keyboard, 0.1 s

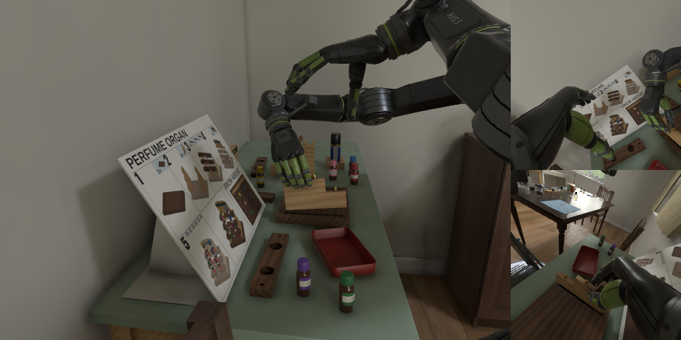R 111 295 791, 33 94 -9, -3 -8 -100, 6, tips 15 36 125, 21 58 125, 4 56 125, -12 53 122, -28 53 109. L 120 82 642, -37 91 20, 87 41 -26, 96, tips 15 12 123, 21 -106 124, 4 -106 125, -13 -107 122, -28 -104 102. Base. Camera 1185, -1 31 95, 100 4 0

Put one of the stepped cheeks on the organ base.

R> a1 f3 w1 i1 e1 x6
